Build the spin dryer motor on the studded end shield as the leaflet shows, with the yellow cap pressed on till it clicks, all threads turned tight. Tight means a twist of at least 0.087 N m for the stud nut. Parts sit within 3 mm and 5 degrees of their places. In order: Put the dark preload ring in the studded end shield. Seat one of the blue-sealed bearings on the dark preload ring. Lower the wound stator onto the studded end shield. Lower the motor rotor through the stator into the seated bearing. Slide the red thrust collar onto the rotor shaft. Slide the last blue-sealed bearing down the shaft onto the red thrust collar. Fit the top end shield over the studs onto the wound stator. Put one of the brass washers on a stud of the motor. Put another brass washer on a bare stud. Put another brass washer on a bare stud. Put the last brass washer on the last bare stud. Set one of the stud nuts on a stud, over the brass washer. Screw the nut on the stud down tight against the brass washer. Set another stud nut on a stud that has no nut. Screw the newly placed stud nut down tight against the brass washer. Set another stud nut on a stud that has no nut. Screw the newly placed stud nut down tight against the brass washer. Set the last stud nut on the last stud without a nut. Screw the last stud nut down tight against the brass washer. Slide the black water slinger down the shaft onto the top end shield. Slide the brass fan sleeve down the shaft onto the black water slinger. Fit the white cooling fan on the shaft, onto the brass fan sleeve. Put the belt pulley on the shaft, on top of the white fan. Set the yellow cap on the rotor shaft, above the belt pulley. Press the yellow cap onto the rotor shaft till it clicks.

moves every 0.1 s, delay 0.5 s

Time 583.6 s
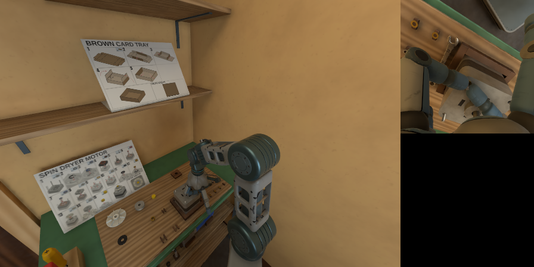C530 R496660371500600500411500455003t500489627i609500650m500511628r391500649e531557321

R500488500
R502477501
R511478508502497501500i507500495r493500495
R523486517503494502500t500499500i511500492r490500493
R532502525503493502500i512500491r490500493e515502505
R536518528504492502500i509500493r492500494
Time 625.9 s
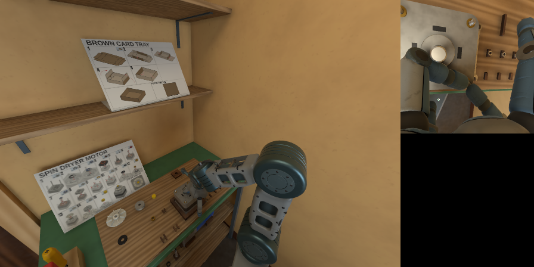C530 R496658373497591541600500507003t500489628i601500654m500511628r401500655e542556309

R500500500500497500500t500499500m500501500
R500500500500488500500t500496500m500504500
R500500501500476500500t500495500m500504500
R499499501499459500500i507500496r493500496
R498499500499447500500i514500492r486500491
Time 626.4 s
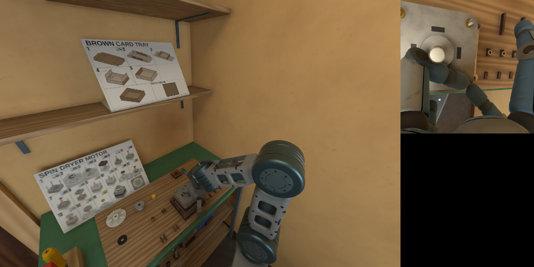C530 R496658373497591541600500507003t500489628i598500656m500511628r403500656e541556310

R498498500500442500500i518500488r480500487
R498498500500440501500i517500488r483500488e505505520
R498499500499440501500i512500490r487500491
R500500499499440501500r493500494
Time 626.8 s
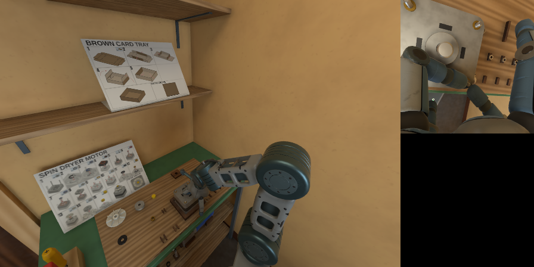C530 R495658373490591540597500525009t500486628i599500655m500514628r401500655e544556308

R499501498499440501500i504500496
R500501498499440501500r498500498
R502501499499441500500
R502502500499441499500i501500499
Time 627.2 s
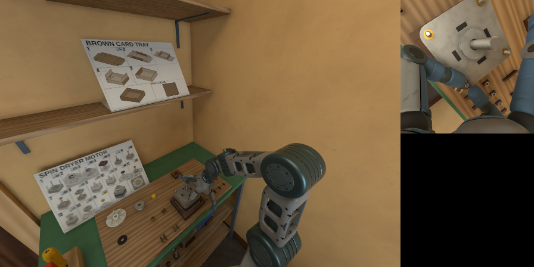C530 R494657372468592523556499583012t500484628i613500647m500515628r387500646e548556311

R501502500499440499500e476523537
R501502500499444500500
R501502500499465499500
R500501500500487499500
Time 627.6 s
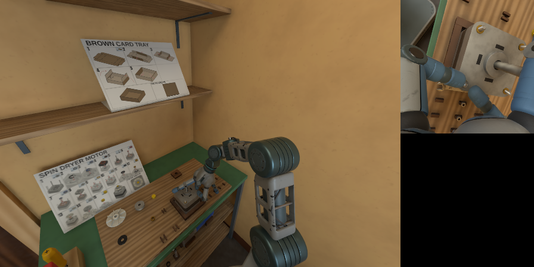C530 R494657371463591484460499591012t500484628i623500639m500515628r377500639e545562328

R500500499
hold
hold
hold
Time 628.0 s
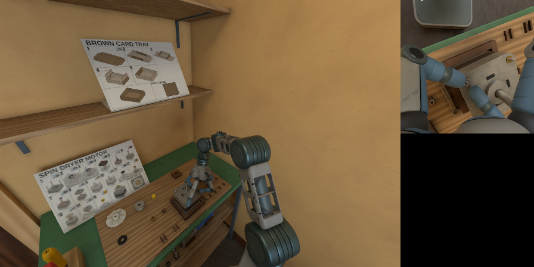C530 R495658370484591463407499537012t500484628i624500638m500515628r376500638e536570343

R500500500500501500500t500505500m500495500
hold
Rt500505500m500495500
R500499500500502500500t500506500m500495500
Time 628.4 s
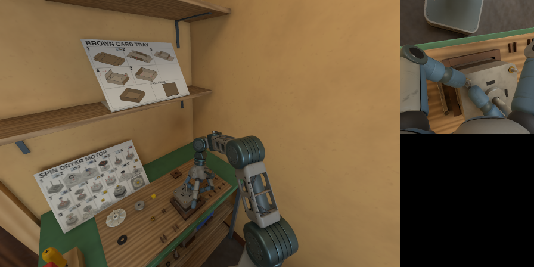C530 R495658370493591460401500517012t500484628i624500638m500515628r376500638e534571344

R500500500500511500500t500501499m500499499
R499500500500524500500t500502497i499500501m500496496r501500501
R499501499500541500500t500502496i497500503m500495494r503500503
R499500500500553500500t500503497i495500504m500495495r505500504
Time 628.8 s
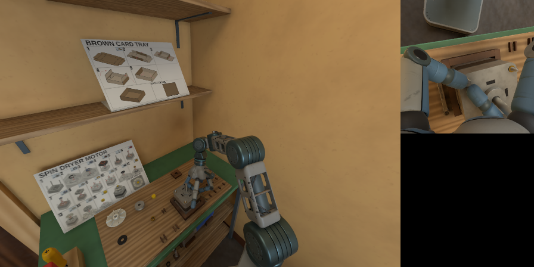C530 R495658370493591460402500518004t500488628i624500638m500511628r376500638e535571344

R499500500500558500500i495500505m500495497r505500505
R499500500500559500500t500504498i495500504m500495496r505500504
R500500500500559501500i494500505m500494496r506500505
R499500500500559501500m500494495
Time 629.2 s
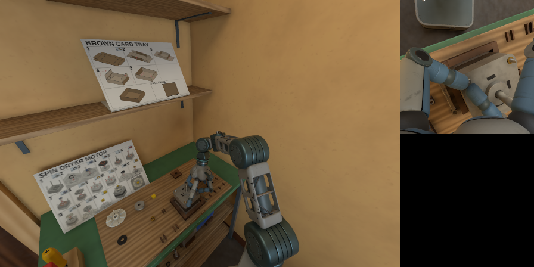C530 R495658370483592463410500543002t500489628i623500639m500510628r377500639e537570342

R499500500500558500500t500505497i495500504r505500504e509490458
R499500501500558499500t500505496i498500501m500493494r502500501
R500501501500559500500
R500501501500559500500t500505495i499500501m500491492r501500501
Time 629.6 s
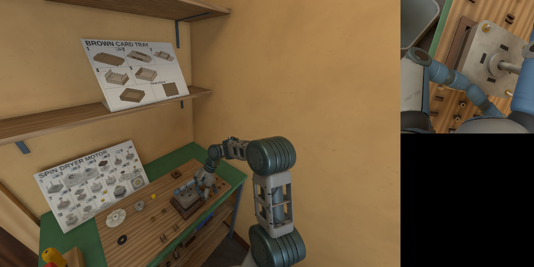C530 R494658371461592490475500597002t500489627i618500644m500510627r382500644e545562328

R500501501500559499500t500506495i494500504r506500504
R500501501500555499500
R499500501501534500500
R499500501501512500500i496500502m500490491r504500502
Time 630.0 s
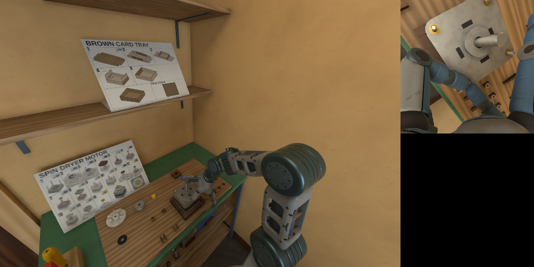C530 R494658372465592520550500586001t500490628i613500648m500510628r387500647e548556310

Ri496500502r504500502
Ri496500502r504500502
R500500500500500500500i495500503r505500503
hold
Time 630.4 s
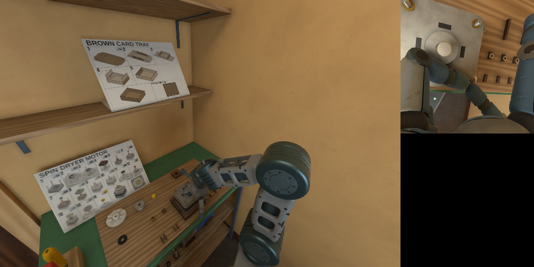C530 R496658373495591540599500511001t500490628i608500651m500510628r392500651e544556309

Ri496500502r504500502
hold
Rt500505495i499500500m500492492r501500500
R500500501t500502498i501500500m500496497r499500500
